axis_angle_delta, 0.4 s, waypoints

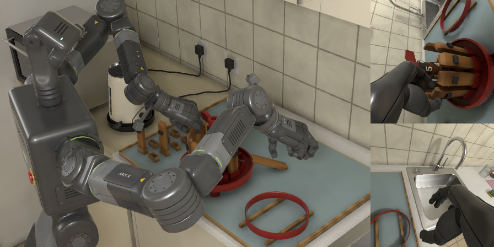R 481 -345 316, 11 23 -97, 91 -42 0, 59, tips 15 10 125, 23 84 125, 6 83 126, -10 40 66, -22 39 59. L 395 74 171, 39 34 -86, -69 72 -3, 13, tips 15 -27 124, 16 -67 125, 7 -43 73, -10 -40 64, -22 -39 58. Base. Camera -188 -1380 1186, 31 79 -53, 91 -40 -7

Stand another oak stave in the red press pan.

right position: -0.1 0.0 0.1; rotation: -0.88 -0.48 0.02 0.1; thumb: 0.0 0.0 0.0; middle: 0.0 0.0 0.0; ring: 0.0 0.0 0.0; little: 0.1 0.0 0.0
left position: -0.6 1.6 3.3; rotation: -0.10 0.13 -0.99 13.8; thumb: 0.0 0.0 0.0; index: 0.0 0.0 0.0; middle: 0.0 0.0 0.1; ring: 0.0 0.0 0.2; little: 0.1 0.0 0.2
base: 0.0 0.0 0.0
